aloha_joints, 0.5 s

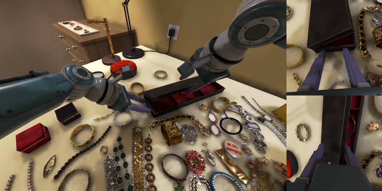R joints 25 43 -41 108 25 -81 128, 393 -243 89, 45 -12 -89, -89 -11 -43, 46. L joints 41 -5 -44 34 73 -51 102, 389 -86 23, 9 -70 -71, -99 -12 0, 40. Torso joints 626. Camera 177 -21 312, 66 -18 -73, -27 -96 0
[0.715, -0.081, -0.776, 0.600, 1.281, -0.889, 1.774, 0.50, 0.428, 0.759, -0.722, 1.885, 0.442, -1.416, 2.235, 0.58, 0.626]

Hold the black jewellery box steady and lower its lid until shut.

[0.718, -0.086, -0.774, 0.590, 1.284, -0.887, 1.766, 0.50, 0.356, 0.753, -0.742, 1.837, 0.396, -1.333, 2.242, 0.59, 0.626]
